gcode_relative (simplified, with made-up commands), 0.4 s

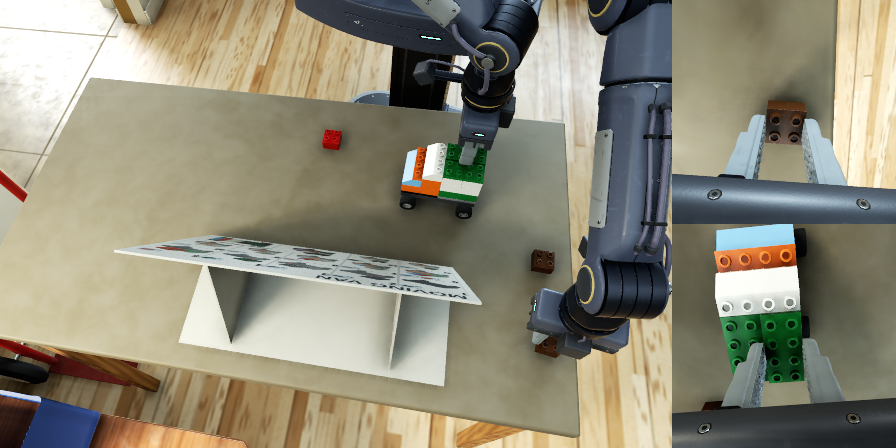R 392 178 120, 0 0 -100, -99 -12 0, 30. L 629 373 31, 0 0 -100, -1 100 0, 30. Base. Camera 899 169 773, -42 -20 -88, -33 94 -5

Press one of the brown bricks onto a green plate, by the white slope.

T1 G91 G1 X-15.6 Y-1.8 Z6.6
